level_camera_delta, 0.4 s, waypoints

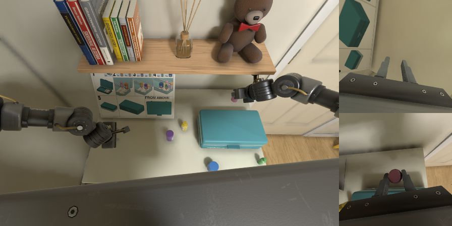R 346 659 488, -6 84 54, 99 -1 13, 34. L -259 734 295, 0 93 37, 3 37 -93, 32. Base. Head -6 60. Camera 1620, 0 87 50, 100 0 0

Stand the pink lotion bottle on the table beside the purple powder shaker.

R422493431495469499494 L500500500 B500500500
